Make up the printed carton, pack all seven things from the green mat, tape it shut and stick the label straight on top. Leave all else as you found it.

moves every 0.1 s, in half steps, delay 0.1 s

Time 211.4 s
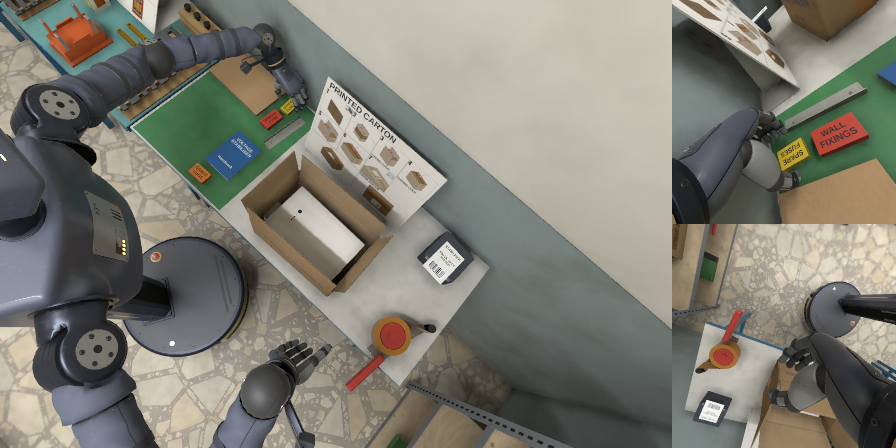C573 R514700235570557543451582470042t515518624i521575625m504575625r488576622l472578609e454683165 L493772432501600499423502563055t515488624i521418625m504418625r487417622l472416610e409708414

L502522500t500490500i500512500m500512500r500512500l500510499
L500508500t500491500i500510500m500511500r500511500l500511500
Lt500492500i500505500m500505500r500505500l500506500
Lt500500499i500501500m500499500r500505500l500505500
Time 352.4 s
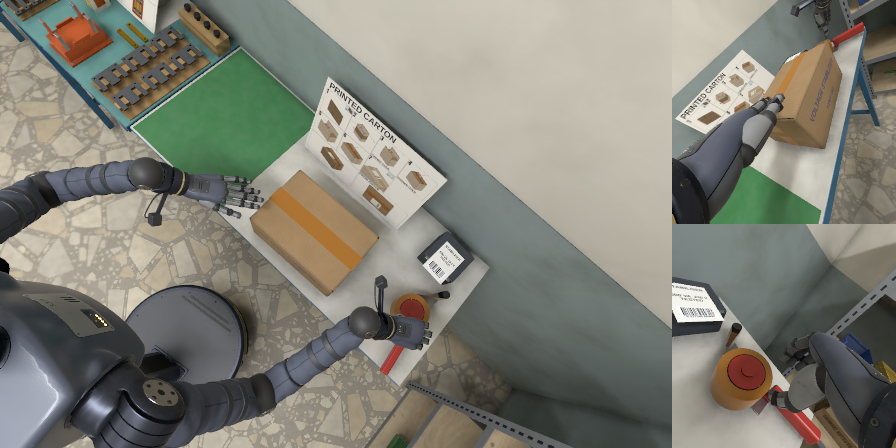C573 R582750254536593505593465486045t515517625i521576625m504577625r487577621l473579609e482743208 L454742328524597500403524501028t555396574i527356597m504350606r483359602l460377585e346733332

R509478578498450458500 Lm500497496
R509480576498450458500 Lm500496495r500497496
R512482571500454460500
R517494564501460465500
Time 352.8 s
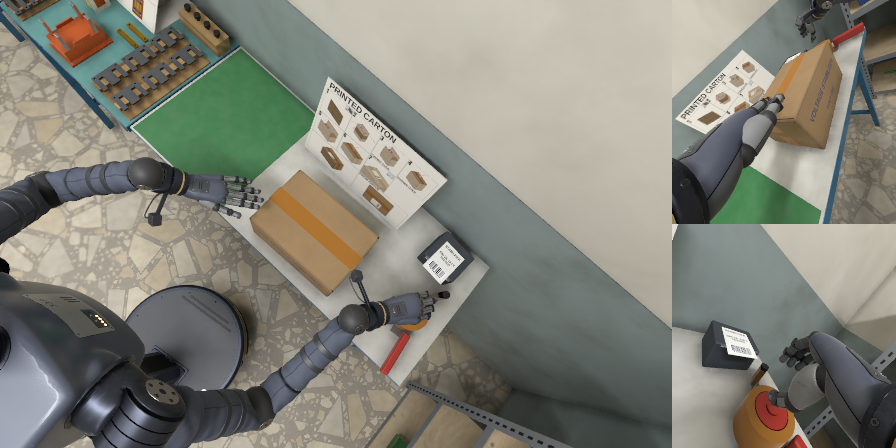C573 R585745271559578521576438518045t515517625i521576625m504577625r487577621l473579609e482742202 L454741328524597500403524501028t555396574i527356597m504350607r483358601l460377585e346733332

R524508553500470474500
R532526538500482484500
R536540527501492492500
R531538518
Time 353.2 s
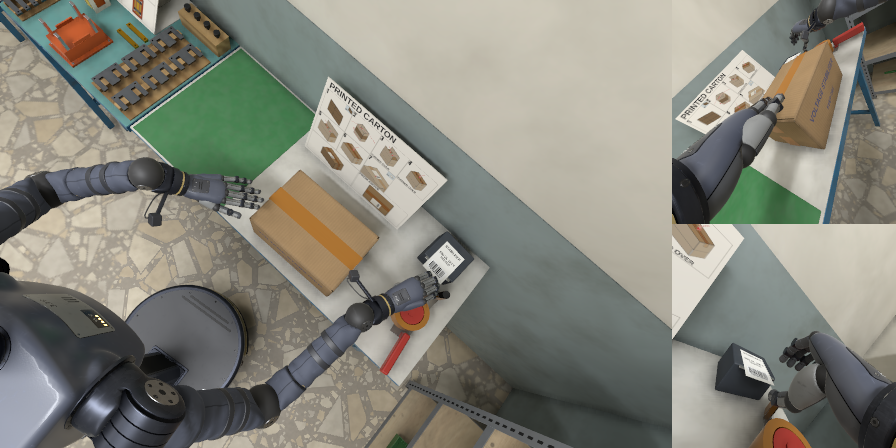C573 R591748280565570530564429529045t515517625i521576625m504577625r487578621l473579609e485741204 L454741328524597500403524501028t555396574i527356597m504350606r483358601l460377585e346733332

R521526509
R508514503500500500500
R502504500
hold
